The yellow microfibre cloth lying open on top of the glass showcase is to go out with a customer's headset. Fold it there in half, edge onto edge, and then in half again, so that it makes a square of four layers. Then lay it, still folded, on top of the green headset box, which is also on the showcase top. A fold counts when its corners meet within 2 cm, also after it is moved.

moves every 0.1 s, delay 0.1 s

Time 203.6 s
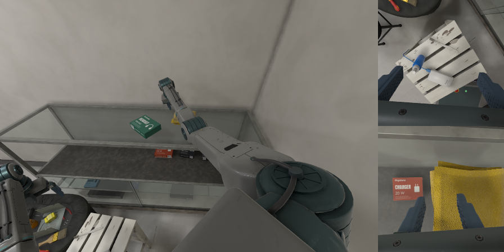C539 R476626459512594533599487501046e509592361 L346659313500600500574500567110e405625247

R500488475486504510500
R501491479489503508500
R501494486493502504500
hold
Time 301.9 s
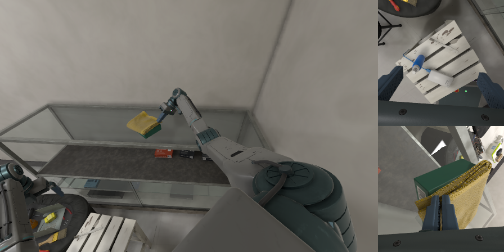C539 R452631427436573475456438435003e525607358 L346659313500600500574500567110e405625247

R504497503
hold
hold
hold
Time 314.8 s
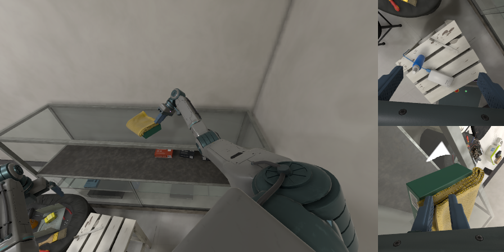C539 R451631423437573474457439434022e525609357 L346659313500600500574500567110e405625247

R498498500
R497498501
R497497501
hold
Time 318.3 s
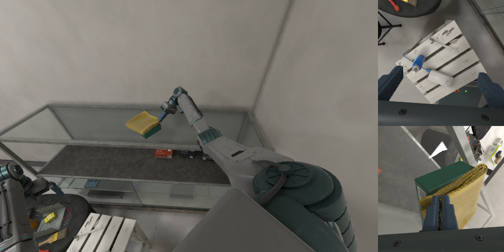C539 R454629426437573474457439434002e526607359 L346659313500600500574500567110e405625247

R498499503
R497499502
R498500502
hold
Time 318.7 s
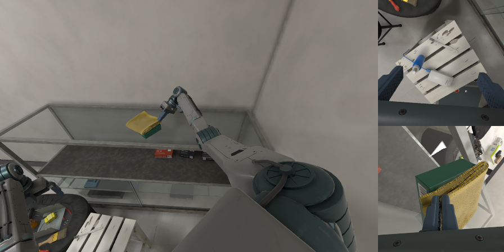C539 R453629427437573474457439434002e524604360 L346659313500600500574500567110e405625247

hold
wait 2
R500498498500500500512
hold
hold
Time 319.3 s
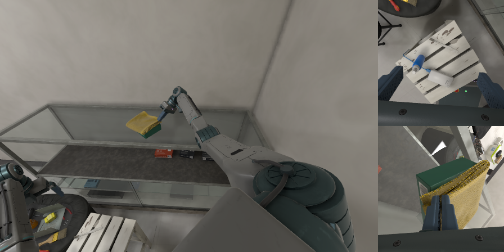C539 R453630428437573474457439434002e524604360 L346659313500600500574500567110e405625247

hold
hold
hold
R502498500
R505498504
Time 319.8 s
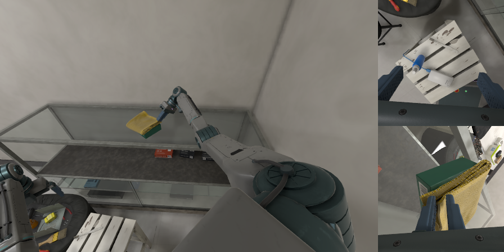C539 R453630428437573474457439434014e524604360 L346659313500600500574500567110e405625247

R508499507
R511499509
R513497509
R515493508
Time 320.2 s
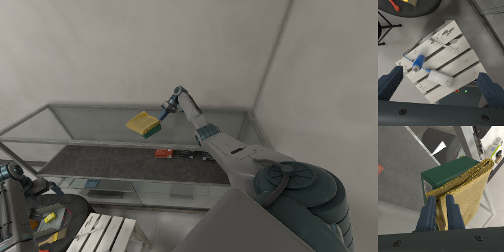C539 R455630430437573474457439434014e524602361 L346659313500600500574500567110e405625247

R513491505
R509493501
hold
hold
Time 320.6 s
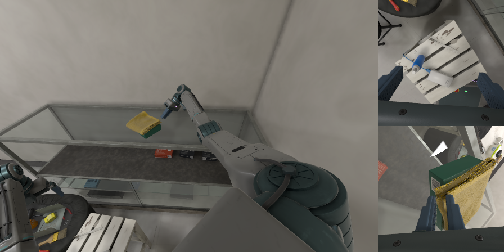C539 R459628433437573474457439434014e526599363 L346659313500600500574500567110e405625247

hold
hold
hold
R500497496504500498500
R500495494507500495500
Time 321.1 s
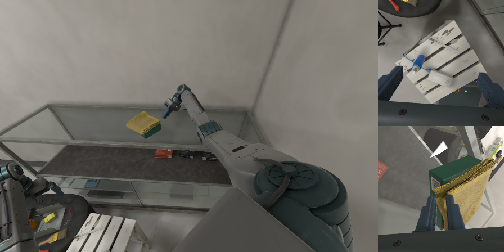C539 R459628433437573474456439433014e526600362 L346659313500600500574500567110e405625247

R500492492512500491500
R500490491515500488500
R500489490517500486500
R500489490517500486500
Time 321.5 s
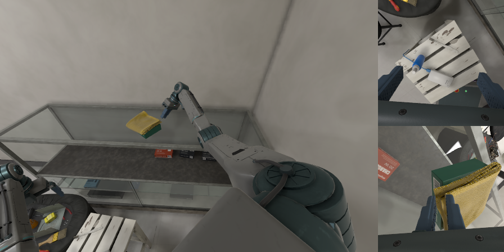C539 R459626431445582485451453426014e527604360 L346659313500600500574500567110e405625247

R500490490517500486500
R500490490517500486500
R500490490517501485500
R501489490516501486500
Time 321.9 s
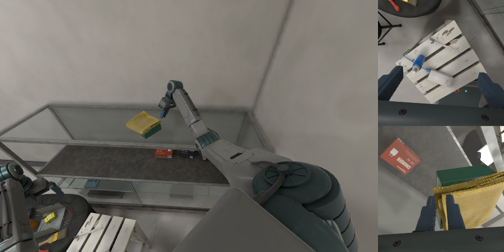C539 R459623428459591502445477419014e524610356 L346659313500600500574500567110e405625247

R500491491514500488500
R501493493511500491500
R500495495507500494500
hold
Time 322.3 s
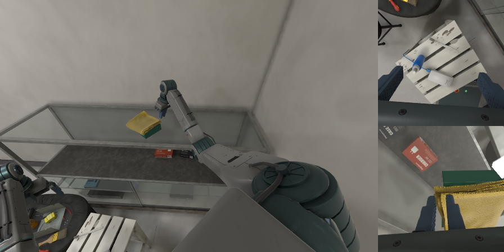C539 R460621426472594518443499418014e520615352 L346659313500600500574500567110e406625247

hold
hold
hold
R500499500497500503508
R500501501494500506500
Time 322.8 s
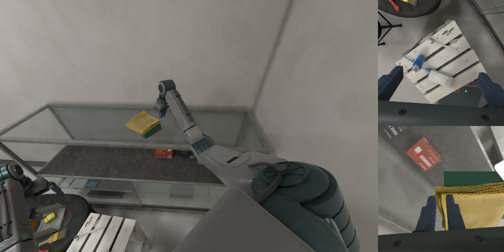C539 R460621426473595519443500418014e519615351 L346659313500600500574500567110e405625247

R500503504489500509500
R500505505487500512500
R500505506485500513500
R500506505485500514500
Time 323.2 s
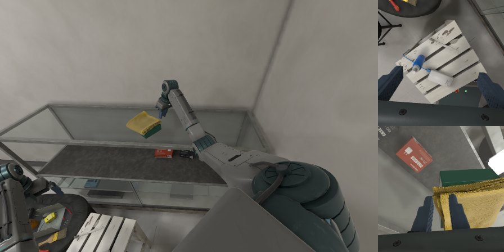C539 R459622428463593507444484419022e523611355 L346659313500600500574500567110e405625247

R500505505484499514500
R499505505484499514500
R499505505484499514500
R498506504485500514500
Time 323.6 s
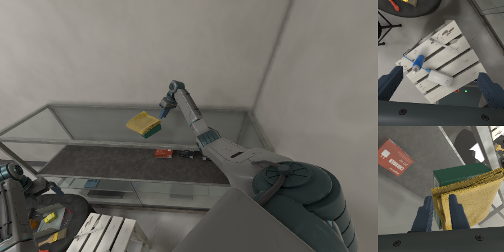C539 R459624429451587492448463423022e526608358 L346659313500600500574500567110e405625247

R495511502485500513500
R491514498486500511500
R489513493490500507500
R488507490
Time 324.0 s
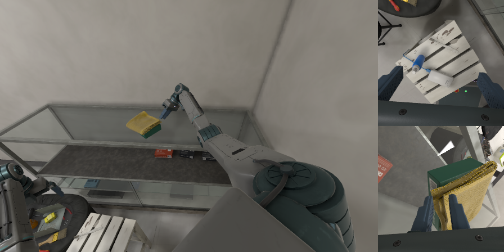C539 R457628431439575477456443431022e526603361 L346659313500600500574500567110e405625247

R489503488
R491500488
R494499491
R497498494
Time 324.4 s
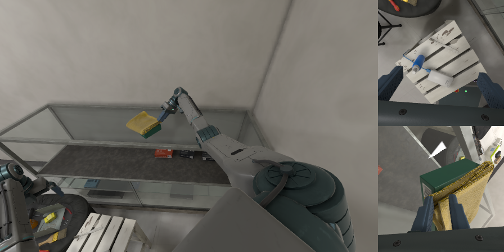C539 R454631428436573474457438434022e525605359 L346659313500600500574500567110e406625247

hold
hold
hold
R500498498500500500478
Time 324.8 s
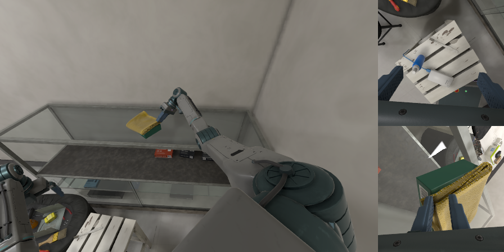C539 R453631427436573474457439434022e524605359 L346659313500600500574500567110e405625247

hold
hold
hold
hold
hold
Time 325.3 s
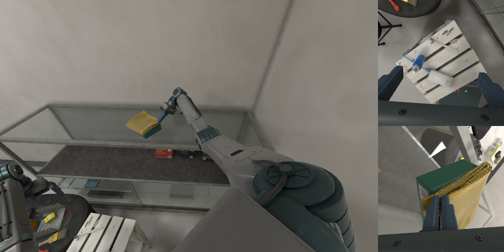C539 R453631427437573474457439434002e524605359 L346659313500600500574500567110e405625247

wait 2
R500497498
R500495499
R500493501
R499492502
R498493504
R497494505
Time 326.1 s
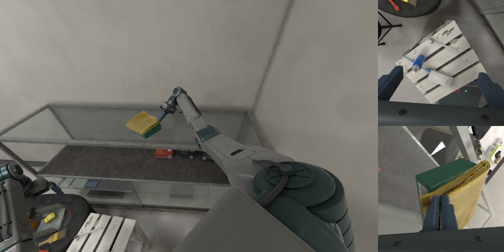C539 R453629428437573474457438434002e523603360 L346659313500600500574500567110e405625247

R498496504
hold
hold
hold
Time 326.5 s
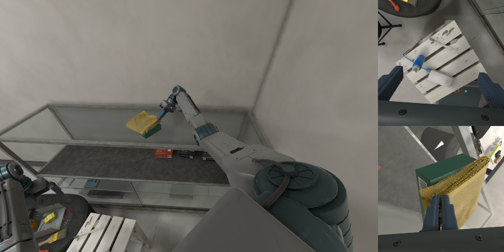C539 R452629430437573473457438434002e522601361 L346659313500600500574500567110e406625247

R501500498
R501501498
R501501498
hold
hold
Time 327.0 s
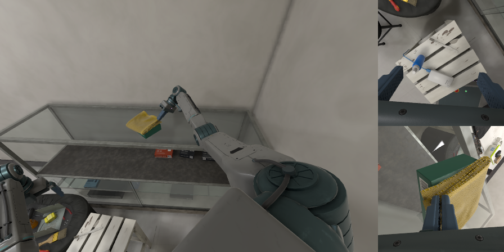C539 R452629430437573474457439434002e522601361 L346659313500600500574500567110e405625247

hold
R500498498500500500510
hold
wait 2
R501498498
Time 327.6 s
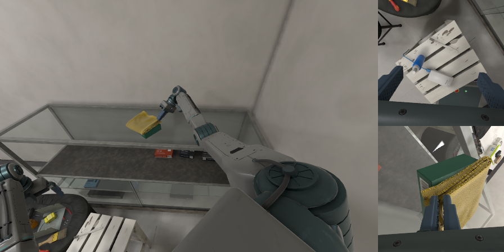C539 R452629430437573474457439434012e522601361 L346659313500600500574500567110e405625247

R504498501
R507497505
R511497508
R513497508
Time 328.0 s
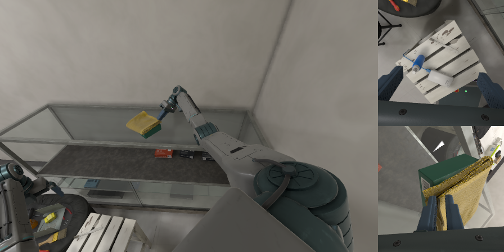C539 R453629431437573473457438434012e522599362 L346659313500600500574500567110e405625247

R516496506
R517494504
R514494501
hold
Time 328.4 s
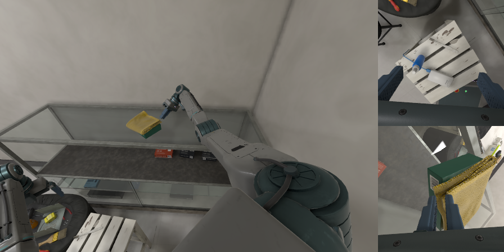C539 R458629434437573473457438434012e524598363 L346659313500600500574500567110e405625247

hold
hold
hold
hold
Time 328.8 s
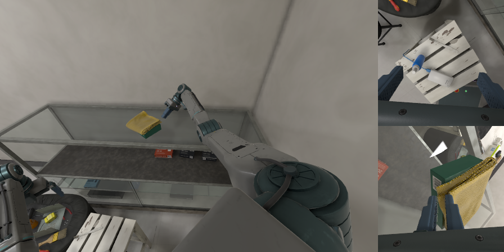C539 R460628434437573473457438434012e525598363 L346659313500600500574500567110e405625247

R500496496503500498500
R500494494507500495500
R500492491512501491500
R500490489515501488500
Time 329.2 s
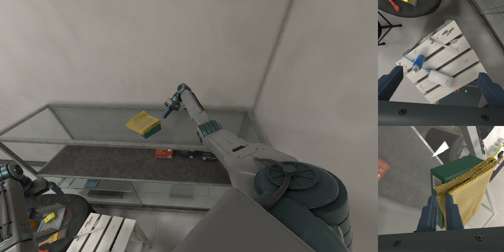C539 R460627433438575476456441432012e526599362 L346659313500600500574500567110e405625247

R500489488517501486500
R500489489517500485500
R500490489517500485500
R500490489517500486500
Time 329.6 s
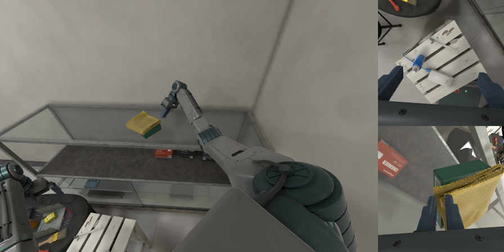C539 R460625431450586491448462424012e526607359 L346659313500600500574500567110e405625247

R500490489517501486500
R500489490517501486500
R500490490514501488500
R500492492511500490500
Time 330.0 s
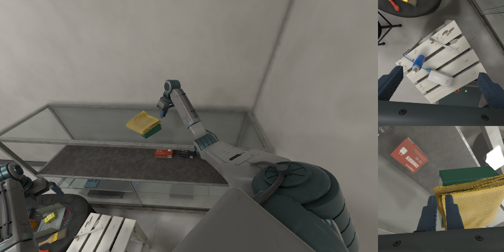C539 R460622428465593509443487419012e522612354 L346659313500600500574500567110e405625247

hold
R501497497503500497500
hold
hold
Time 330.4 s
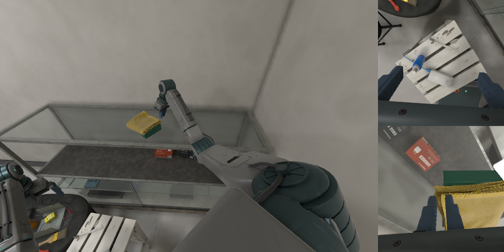C539 R460620426473595519442500418012e519615352 L346659313500600500574500567110e406625247

hold
hold
R496491504501499504538
R492482510502499509500
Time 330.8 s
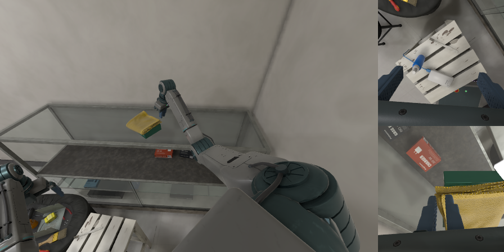C539 R459620426472594519443499418012e519614352 L346659313500600500574500567110e405625247

R488470518504499514500
R484463523505499517500
R478460529505499519500
R474461532503498519500
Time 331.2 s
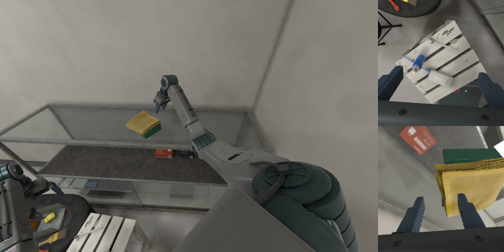C539 R455611432459588522444494417050e520611355 L346659313500600500574500567110e405625247

R474467529502498516500
R479474524502499512500
R487484514
R494491506501500504500
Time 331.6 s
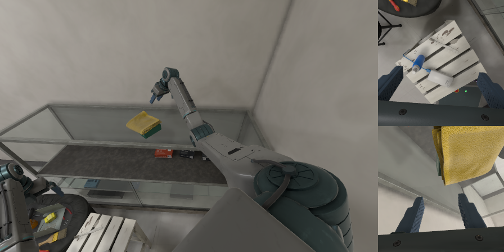C539 R447601442444579523447487416050e518601359 L346659313500600500574500567110e406625247

hold
hold
hold
hold
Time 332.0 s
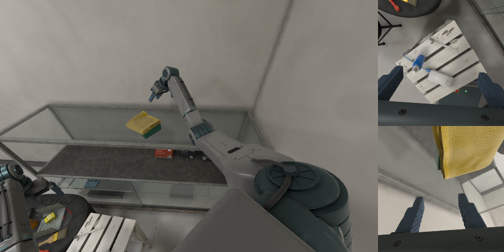C539 R446600443442578523448486416050e517600360 L346659313500600500574500567110e405625247

R509497491500499498500
R519496484500499497500
R532493475499498495500
R540492469498498494500
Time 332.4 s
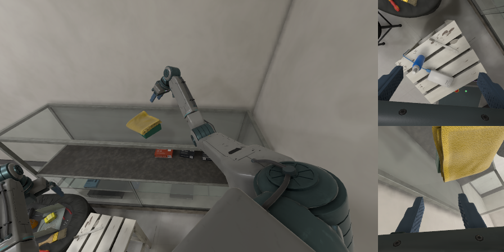C539 R451599439444580522448487416050e522603360 L346659313500600500574500567110e406625247

R545491465498497493500
R545492464498497492500
R539493469498497493500
R530494475498498494500
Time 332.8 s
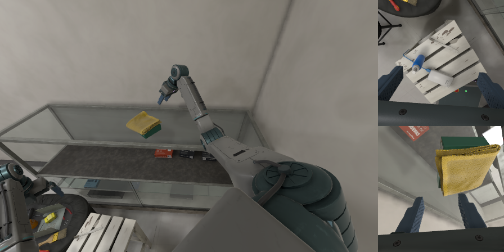C539 R465597429450584519450490414050e532607359 L346659313500600500574500567110e405625247

R518496484
hold
hold
hold
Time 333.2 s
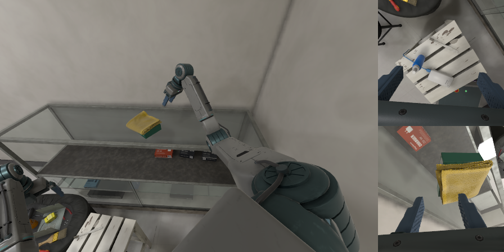C539 R470597425452586518450490414050e536608359 L346659313500600500574500567110e405625247

hold
hold
R501498498
hold
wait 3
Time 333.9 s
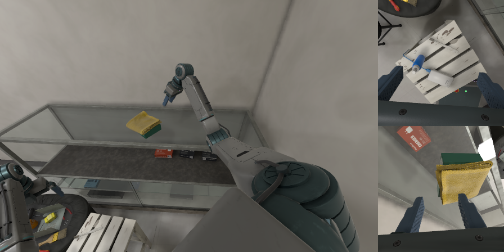C539 R470596425452586518450490414050e536608359 L346659313500600500574500567110e405625247

hold
hold
hold
hold
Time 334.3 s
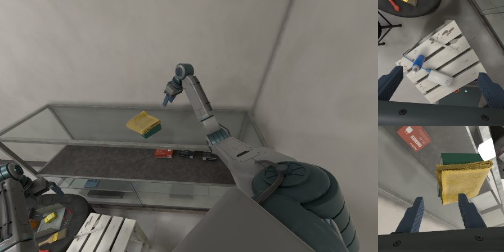C539 R470597425452586518450490414050e536608359 L346659313500600500574500567110e405625247

hold
hold
hold
hold
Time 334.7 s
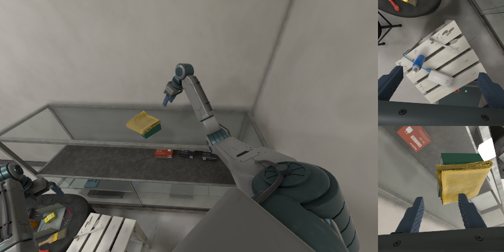C539 R470597425452586518450490414050e536608359 L346659313500600500574500567110e405625247

done
